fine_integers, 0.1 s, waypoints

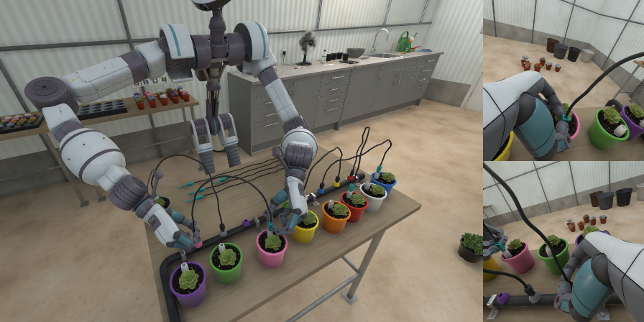R 680 -353 72, 11 72 -69, 99 -17 -2, 0, tips 26 44 132, 29 63 130, 9 54 87. L 787 -156 110, -2 -73 -69, -100 1 2, 0, tips 24 -43 133, 27 -71 137, 9 -55 79. Base. Camera 1145 -427 637, -75 37 -54, 46 89 -3
67972,-35278,7243,-19075,-15907,-8001,0,2579,4391,13242,2900,6261,13001,896,5413,8750,78728,-15595,11029,17367,-17343,7266,0,2423,-4337,13258,2741,-7130,13662,852,-5523,7879,0,0,0

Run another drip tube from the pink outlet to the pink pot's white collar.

67913,-35306,5523,-19157,-16011,-7932,0,2813,7088,11658,3276,4482,11998,897,5411,8208,78916,-15605,10826,17431,-17403,7230,0,2845,-6968,11677,3272,-4493,11778,851,-5525,7870,10,-38,-1
